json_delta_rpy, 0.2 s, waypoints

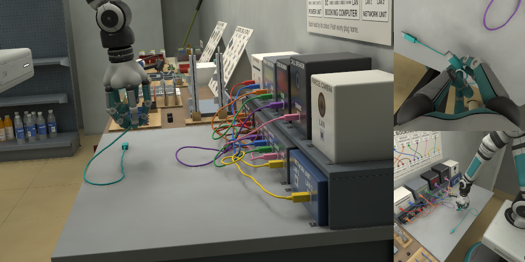R 437 16 110, 7 7 -100, -38 -92 -9, 30, tips 0 28 100, 14 -5 149, 12 17 147, -12 17 147, -13 -4 148. Base. Camera 557 -1286 379, 3 97 -23, 100 -4 -7

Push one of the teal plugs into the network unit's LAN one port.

{"arm": {"position": {"x": 34.5, "y": -55.6, "z": 7.2}, "rotation": {"roll": 1.0, "pitch": -1.1, "yaw": -8.5}, "thumb": {"thumb_x": 0.0, "thumb_y": 0.1, "thumb_z": -0.1}, "index": {"index_x": -10.4, "index_y": 0.3, "index_z": -5.1}, "middle": {"middle_x": -0.1, "middle_y": -0.1, "middle_z": 0.0}, "ring": {"ring_x": 0.1, "ring_y": 0.0, "ring_z": 0.0}, "little": {"little_x": 10.7, "little_y": 0.9, "little_z": -5.6}}, "base": {"forward": 0.1, "left": 0.0, "turn_left": 0.0}}
